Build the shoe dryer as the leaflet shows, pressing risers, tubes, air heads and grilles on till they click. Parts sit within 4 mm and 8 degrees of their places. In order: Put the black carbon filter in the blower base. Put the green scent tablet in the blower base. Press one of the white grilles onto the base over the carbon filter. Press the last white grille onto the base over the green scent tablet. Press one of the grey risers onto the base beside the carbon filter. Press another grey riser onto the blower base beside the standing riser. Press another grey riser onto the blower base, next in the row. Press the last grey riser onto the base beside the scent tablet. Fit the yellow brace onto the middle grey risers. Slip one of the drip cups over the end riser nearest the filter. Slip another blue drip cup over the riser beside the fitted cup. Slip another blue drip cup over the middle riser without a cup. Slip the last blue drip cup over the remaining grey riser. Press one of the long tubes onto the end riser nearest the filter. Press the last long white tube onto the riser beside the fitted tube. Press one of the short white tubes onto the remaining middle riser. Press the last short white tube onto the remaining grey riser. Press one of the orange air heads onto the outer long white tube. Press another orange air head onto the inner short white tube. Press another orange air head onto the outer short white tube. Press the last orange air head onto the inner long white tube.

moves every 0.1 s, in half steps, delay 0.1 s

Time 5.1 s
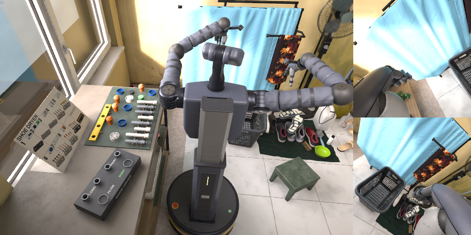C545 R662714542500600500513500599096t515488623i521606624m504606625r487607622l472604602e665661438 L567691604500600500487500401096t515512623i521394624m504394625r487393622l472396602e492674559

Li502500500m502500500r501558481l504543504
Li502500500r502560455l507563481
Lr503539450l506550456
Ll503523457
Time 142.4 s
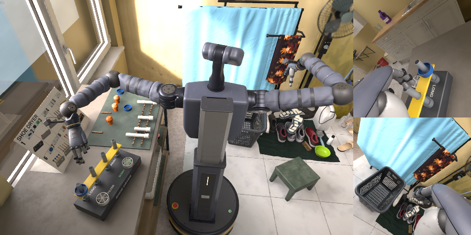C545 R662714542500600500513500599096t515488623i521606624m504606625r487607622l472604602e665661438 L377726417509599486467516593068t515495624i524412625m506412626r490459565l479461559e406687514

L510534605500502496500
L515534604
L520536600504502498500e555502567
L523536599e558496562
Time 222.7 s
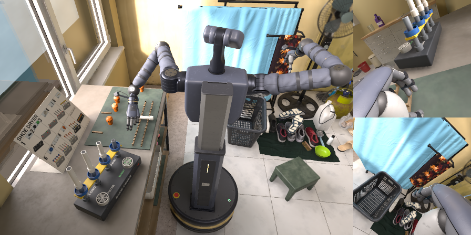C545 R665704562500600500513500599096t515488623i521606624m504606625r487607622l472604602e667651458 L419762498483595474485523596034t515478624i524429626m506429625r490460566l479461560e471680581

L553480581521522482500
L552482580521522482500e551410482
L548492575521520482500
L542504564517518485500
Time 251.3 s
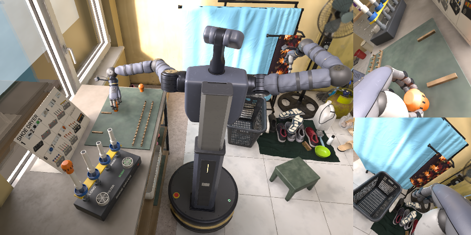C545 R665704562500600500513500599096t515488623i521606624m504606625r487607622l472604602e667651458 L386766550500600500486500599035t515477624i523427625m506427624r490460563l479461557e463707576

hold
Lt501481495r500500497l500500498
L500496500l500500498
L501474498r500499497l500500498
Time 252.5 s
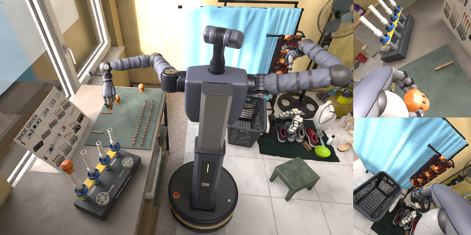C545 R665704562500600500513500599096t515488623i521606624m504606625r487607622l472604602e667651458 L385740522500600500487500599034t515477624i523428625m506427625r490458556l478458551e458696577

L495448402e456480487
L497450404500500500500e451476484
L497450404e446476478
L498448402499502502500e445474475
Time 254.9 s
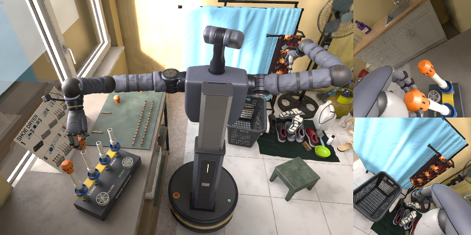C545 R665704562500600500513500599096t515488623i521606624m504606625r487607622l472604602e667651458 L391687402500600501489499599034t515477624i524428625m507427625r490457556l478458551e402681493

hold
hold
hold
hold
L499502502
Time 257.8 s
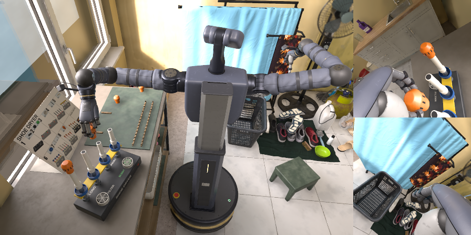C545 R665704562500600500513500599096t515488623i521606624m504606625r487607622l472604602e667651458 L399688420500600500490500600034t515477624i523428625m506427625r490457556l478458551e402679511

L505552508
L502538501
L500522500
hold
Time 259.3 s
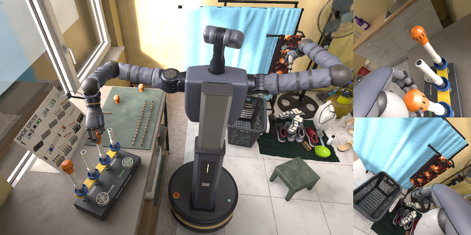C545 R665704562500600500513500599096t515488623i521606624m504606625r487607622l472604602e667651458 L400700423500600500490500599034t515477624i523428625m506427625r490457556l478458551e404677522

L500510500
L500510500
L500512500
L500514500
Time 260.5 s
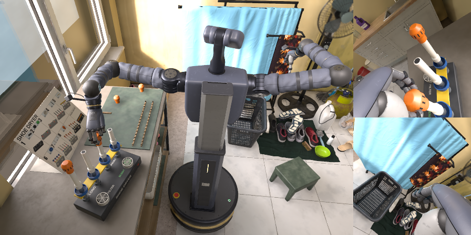C545 R665704562500600500513500599096t515488623i521606624m504606625r487607622l472604602e667651458 L400702422500600500490500599034t515477624i523428625m506428625r490457556l478458551e405677523

L499510502t505456480i498524493m500523490
L500514500t505455479
L500518500t505454478i497525492m499524490
L500520500r499500499l500500499
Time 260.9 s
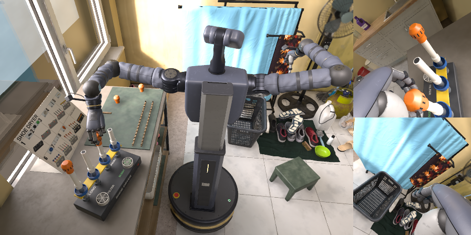C545 R665704562500600500513500599096t515488623i521606624m504606625r487607622l472604602e667651458 L400703423500600499490501599033t515476624i525429625m507428624r490457557l478458552e405677523

L498518499t506454478
L500520500
L500524500
L498528499
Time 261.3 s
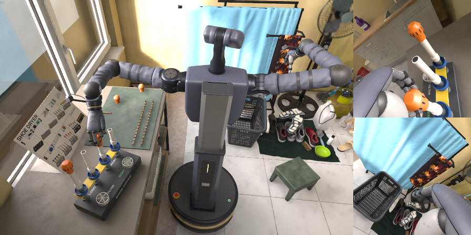C545 R665705562500600500513500599096t515488623i521606624m504606625r487607622l472604602e667651458 L400705423500600499490501599032t514476624i524429625m506428624r489457556l478458551e405677524

L497532501
L497534501
L497534498
L498538499
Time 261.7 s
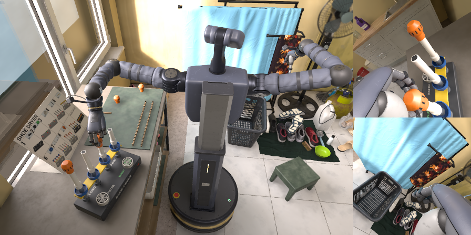C545 R665705562500600500513500599096t515488623i521606624m504606625r487607622l472604602e667651458 L400706423499600498490502599032t514476624i524429625m506428624r489457556l478458551e405676525

L497542501
L495504497503500499500
hold
L495506497
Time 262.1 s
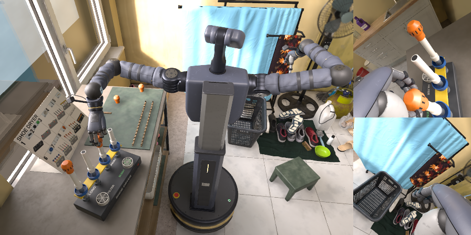C545 R665705562500600500513500599096t515488623i521606624m504606625r487607622l472604602e667651458 L400706423499600499490501599032t514476624i524428625m506428624r489457556l478458551e405677524

hold
hold
hold
L500504500501500498500t504470489i498515496m499515495
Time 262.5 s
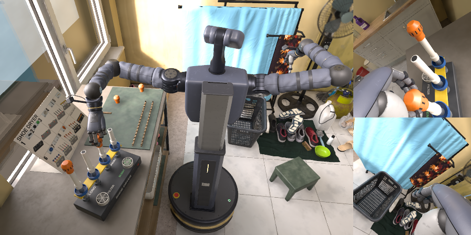C545 R665704562500600500513500599096t515488623i521606624m504606625r487607622l472604602e667651458 L399706422499600499490501599032t513476624i524429625m506428624r489457556l478458551e405677524

Lt501495499i500503500m500503500
L500504500501500498500t500501500i500499500m500499500
Lt500502500i500498500m501498500
L500502500t500503500i500496500m500497500
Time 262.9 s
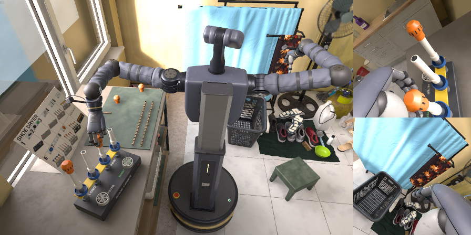C545 R665704562500600500513500599096t515488623i521606624m504606625r487607622l472604602e667651458 L399706422500600499490500599036t514478624i524428625m506427625r489457556l478458551e405677524

L500498500t500507500i500494500m500494500r500501502l500501501
L500476500t501511500i500490500m500489500r501503503
L500450504t501506500i500495500m500493500r500502506l501502505
L498438529497506501500t501504500i500496500m500495500r500501504l501501503
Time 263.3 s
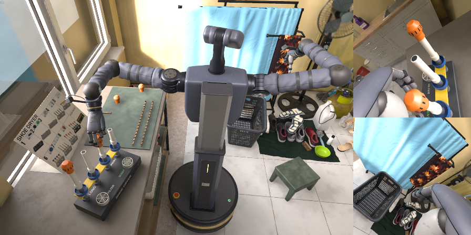C545 R665704562500600500513500599096t515488623i521606624m504606625r487607622l472604602e667651458 L399704423500600500490500599049t514485624i524421625m506420625r490459557l477459551e405677523

L497440562497516501500i499500500m500501500r500500503l501501506
L494460593494522501500r500499504
L493488606493524500500i500501500r500500504l501501504
L490510610496522500500l500500502
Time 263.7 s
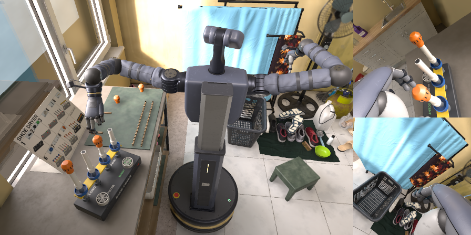C545 R665704562500600500513500599096t515488623i521606624m504606625r487607622l472604602e667651458 L399693434499600497500503600056t515489624i523418625m506417625r490460562l478461557e408676533

L490522607498518499500r500500502
L489532604500514500500
L490538602502512501500l501500500
L490540602502510501500
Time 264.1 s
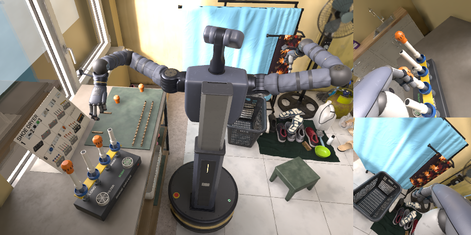C545 R665704562500600500513500599096t515488623i521606624m504606625r487607622l472604602e667651458 L396698460498600495515505599056t515489624i524418625m506418625r490460566l478461559e428679560

L489542601503508499500
L488546599503508499500
L489548597503506499500
L489548597503506499500
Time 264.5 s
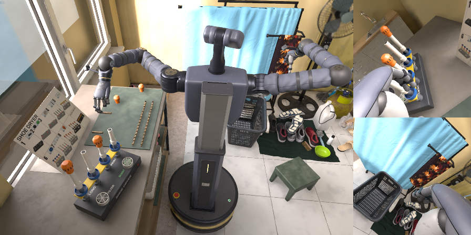C545 R665704562500600500513500599096t515488623i521606624m504606625r487607622l472604602e667651458 L394706480498600496521505598055t515489624i524418625m506418625r490460566l479461559e441685570

L488546599504506500500
L488546599504506500500
L491546598503506499500
L491548598503506499500
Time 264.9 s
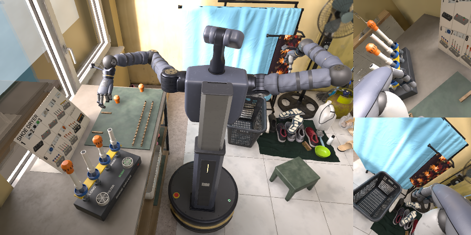C545 R665704562500600500513500599096t515488623i521606624m504606625r487607622l472604602e667651458 L392716501498600498525503597055t515489624i524418625m506418625r490460566l479461559e457693577

L491548598503506499500
L491546598503506499500
L491546598503506499500
L490546600501506498500
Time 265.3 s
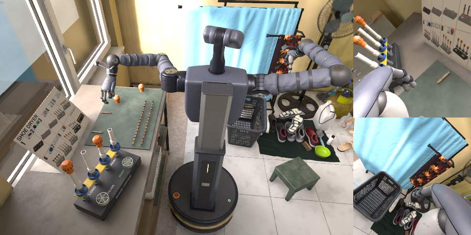C545 R665704562500600500513500599096t515488623i521606624m504606625r487607622l472604602e667651458 L390727523498600499529502596055t515489624i524418625m506418625r490460566l479461559e470700579

L491546601501506498500
L492546599503506499500e523508500
L492546599503506499500
L493548597501504498500
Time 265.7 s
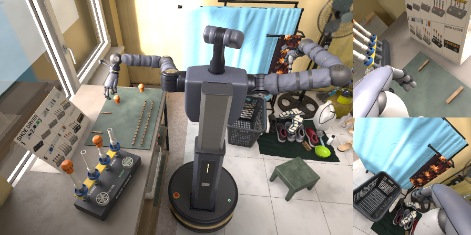C545 R665704562500600500513500599096t515488623i521606624m504606625r487607622l472604602e667651458 L388737544499600499533501594055t515489624i524418625m506418625r490460566l479461559e476704579

L494552593501504498500
L493554583501504498500
L494554570501504498500
L495548546
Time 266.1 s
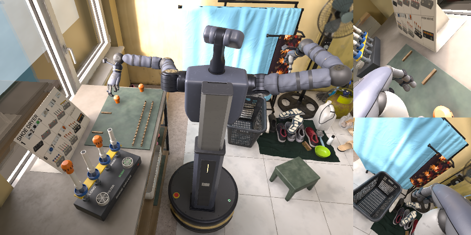C545 R665704562500600500513500599096t515488623i521606624m504606625r487607622l472604602e667651458 L387748565500600499536501593055t515489624i524418625m506418625r490460566l479461559e476707578

L499540525502502501500
L499522509e500502500
L501506503
hold
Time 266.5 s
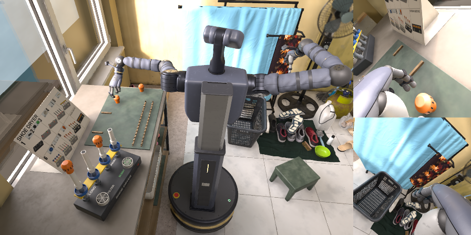C545 R665704562500600500513500599096t515488623i521606624m504606625r487607622l472604602e667651458 L386757571500600500537500593055t515489624i524418625m506418625r490460566l479461559e475710577

hold
L497512498
L496524495
L496534495499500497500
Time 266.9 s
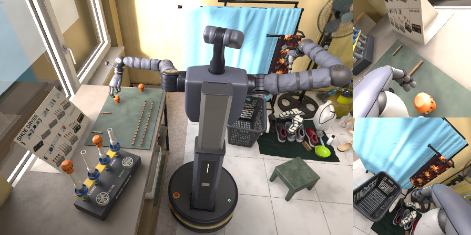C545 R665704562500600500513500599096t515488623i521606624m504606625r487607622l472604602e667651458 L386757572500600500538500593055t515489624i524418625m506418625r490460566l479461559e475710577

L498538499t500495500i500504500m500504500
L498534499500500500500t500488500i500512500m500512500
L500524500t500488500i500512500
L501512498t501498500i500501500m500500501
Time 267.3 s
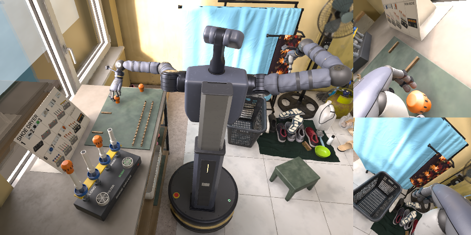C545 R665704562500600500513500599096t515488623i521606624m504606625r487607622l472604602e667651458 L385765571501600500538500593047t515484624i524423625m506422625r490460566l479461559e474713576

Lt501492499i499503499m500502499r500500498l500500499
Lt502484497i499506498m500506498r500500497l500500497
Lt502479495i499511498m500510497
Lr500500497l501500497
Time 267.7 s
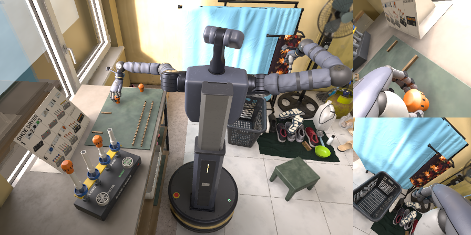C545 R665704562500600500513500599096t515488623i521606624m504606625r487607622l472604602e667651458 L385767571500600500538500593035t515478624i524427625m506427625r490460564l479461558e474714575

Lt501480495i499512498m500510498r500500497l501499498
Ll501499498
Lr500500497l500500498
L500496500t502480495l500500498
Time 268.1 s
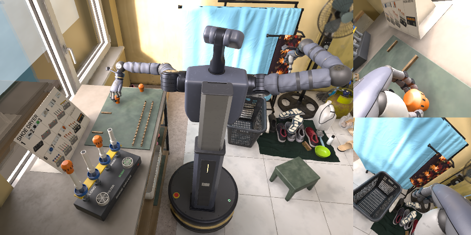C545 R665704562500600500513500599096t515488623i521606624m504606625r487607622l472604602e667651458 L385766571500600500538500593034t515477624i524428625m506428625r490460561l479460555e474714575

L500474500
L499450494r500499497l500499498
L497430470
L497422444e509466513
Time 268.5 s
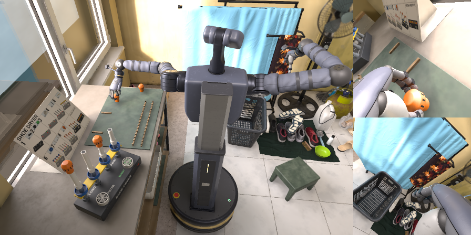C545 R665704562500600500513500599096t515488623i521606624m504606625r487607622l472604602e667651458 L385761570500600500538500593034t515477624i524428625m506428625r490460559l479460553e474712576

L497426425500502500500
L495434417500502500500r500499499l500499499
L494440411
L494446407500500500500
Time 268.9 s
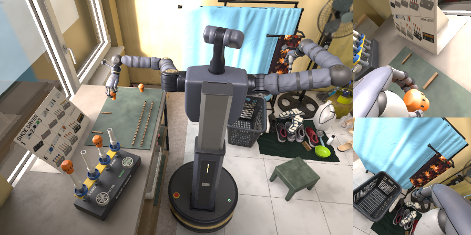C545 R665704562500600500513500599096t515488623i521606624m504606625r487607622l472604602e667651458 L385745556500600500539499592034t515477624i524428625m506428625r490459557l478459551e475706578

L494448404t503480495r499498499e475476503
L494448404500502500500
L495450402
L495452402
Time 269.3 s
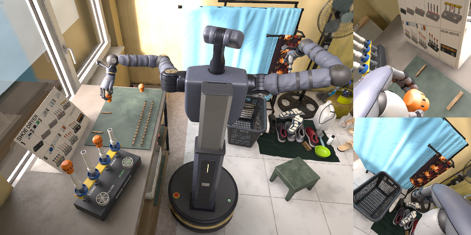C545 R665704562500600500513500599096t515488623i521606624m504606625r487607622l472604602e667651458 L383732533500600501539499592034t515477624i524428625m506428625r490457556l478458551e467700579

L494454404502502501500
L492454403
L495454402499502502500
L495452402499504502500
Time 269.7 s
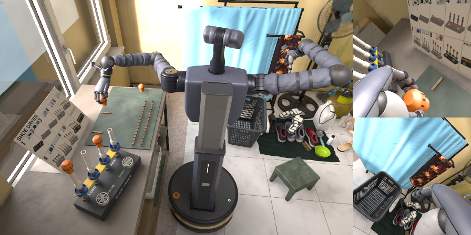C545 R665704562500600500513500599096t515488623i521606624m504606625r487607622l472604602e667651458 L382723514500600502540498592034t516477624i524428625m506428625r490457556l478458551e458695577

L495454402500506500500
L495454402500506500500
L496454401499506502500
L496456401497510501500
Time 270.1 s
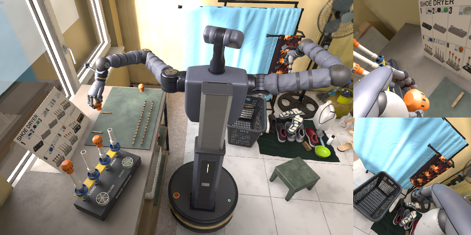C545 R665704562500600500513500599096t515488623i521606624m504606625r487607622l472604602e667651458 L381713493500600502544498590034t516477624i524428625m506428625r490457556l478458551e443686571

L496458401498514499500
L499460400498516499500
L503462398497514501500
L507462398497512501500
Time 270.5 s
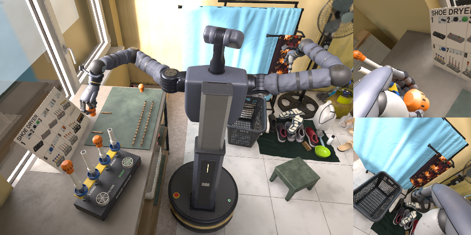C545 R665704562500600500513500599096t515488623i521606624m504606625r487607622l472604602e667651458 L381704471501600502552498586034t516477624i524428625m506428625r490457556l478458551e427677559

L509464399500510500500
L511466399500508500500
L514466398499506502500
L516466399499504502500
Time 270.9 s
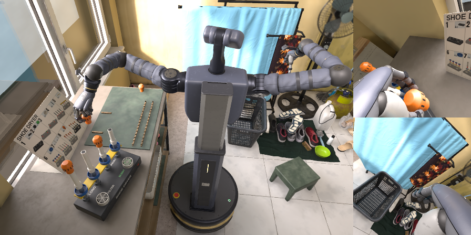C545 R665704562500600500513500599096t515488623i521606624m504606625r487607622l472604602e667651458 L382696449501600501558499581034t516477624i524428625m506428625r490457556l478458551e412673540

L519468398499504502500
L519468398
L517472397500502500500
L517476397500504500500
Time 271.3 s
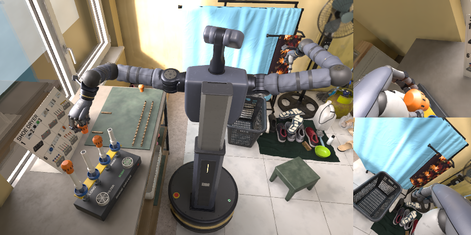C545 R665704562500600500513500599096t515488623i521606624m504606625r487607622l472604602e667651458 L386689427500600500561500579034t516477624i524428625m506428625r490457556l478458551e402678513

L518484403
L518494415499502502500
L512510439
L508520465
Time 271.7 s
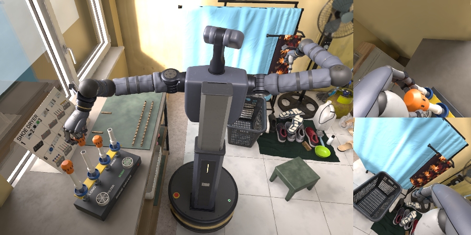C545 R665704562500600500513500599096t515488623i521606624m504606625r487607622l472604602e667651458 L390685406501600500563499578034t516477624i524428625m506428625r490457556l478458551e402683486

L501516487
L499506497
hold
hold
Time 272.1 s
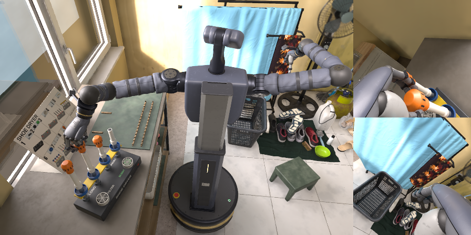C545 R665704562500600500513500599096t515488623i521606624m504606625r487607622l472604602e667651458 L390688401500600500563500578034t516477624i524428625m506428625r490457556l478458551e403684482

hold
L502502501
L501506503
L499510502
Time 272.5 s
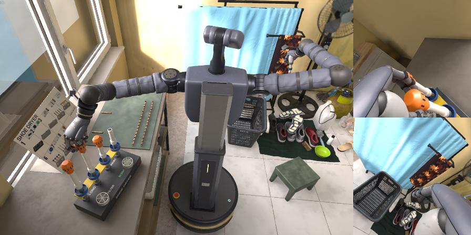C545 R665704562500600500513500599096t515488623i521606624m504606625r487607622l472604602e667651458 L391688401500600500563500578034t516477624i524428625m506428625r490457556l478458551e403684483

L500512500
L500512500
L500510500
L500510500
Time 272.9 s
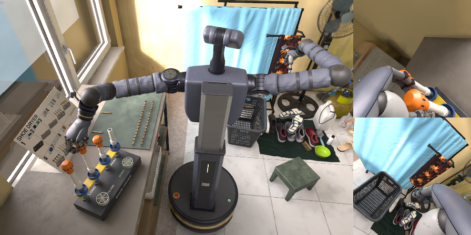C545 R665704562500600500513500599096t515488623i521606624m504606625r487607622l472604602e667651458 L391691402500600500563500578034t516477624i524428625m506428625r490457556l478458551e403685484

L500512500
L500512500
L500510500
L500510500
